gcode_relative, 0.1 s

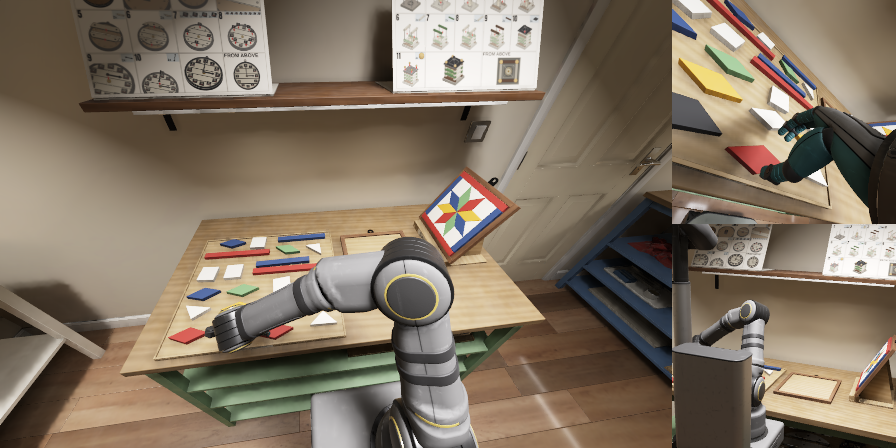R 336 280 66, 0 0 -100, 95 -30 0, 48, tips 13 9 105, 20 69 105, 5 70 105. Base. Camera 24 149 645, 76 -10 -64, -12 -99 0

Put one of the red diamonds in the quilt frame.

G91 G1 X-0.4 Y-0.5 Z-4.3 A0.0 B0.0 C-0.2 S48.1
